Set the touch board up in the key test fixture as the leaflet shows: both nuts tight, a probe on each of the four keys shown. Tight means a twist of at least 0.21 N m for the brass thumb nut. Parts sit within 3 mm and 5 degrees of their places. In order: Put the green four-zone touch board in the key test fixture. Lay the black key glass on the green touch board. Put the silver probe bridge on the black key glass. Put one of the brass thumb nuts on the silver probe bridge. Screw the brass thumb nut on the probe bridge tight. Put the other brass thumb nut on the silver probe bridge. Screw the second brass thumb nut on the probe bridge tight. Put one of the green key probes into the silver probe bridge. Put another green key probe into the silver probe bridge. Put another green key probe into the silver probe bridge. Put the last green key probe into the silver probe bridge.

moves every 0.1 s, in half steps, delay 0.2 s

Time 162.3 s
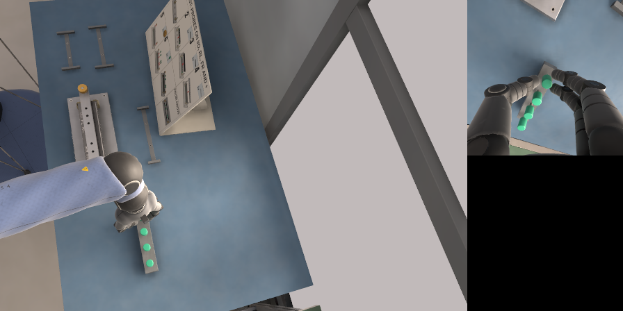C568 R471765302500600499578500562017t500480676i515520678m485519678e376645263

Rt500505500i500496500m500495500
Rt500499500i500496500m500499500
Rt500502499i500499500m500498499
Rt500507496i500496498m500495497
Rt500511495i500495497m500493497
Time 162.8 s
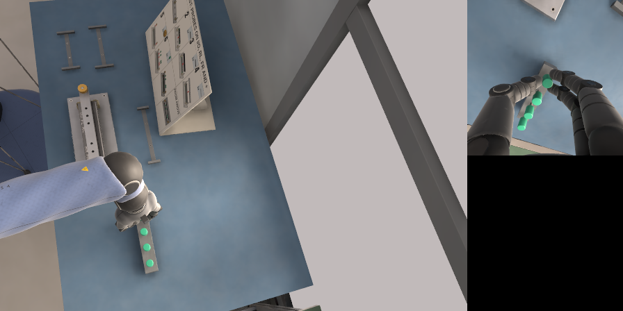C568 R471765302500600499578500562010t500483677i515516678m485515678e376645263

Rt500510496i500494497
R496490502
R496478502i500493498
R498462502
R498450502m500493498
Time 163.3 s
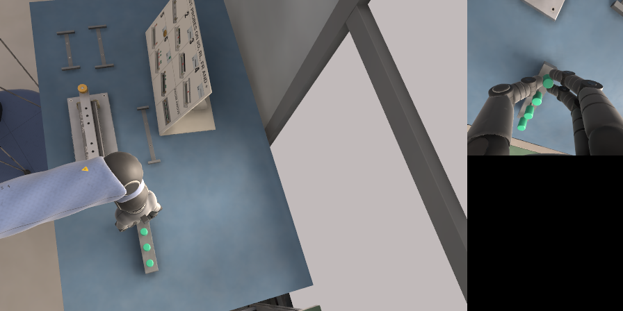C568 R471764302500600499578500562007t500486676i515517677m485514677e375644263

R498440504t500509497e494476505
R496436504i500492497e495472507
R489436513e492476505
R476442526t500510496i500491497m500493497e488480501
R464446542
